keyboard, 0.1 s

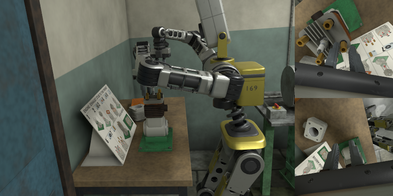R 55 304 1489, 0 100 0, 96 0 -27, 23. L -32 350 1212, 0 100 0, -76 0 -65, 23. Base. Camera 616, -2 30 95, 100 8 0

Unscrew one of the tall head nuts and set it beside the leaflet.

-
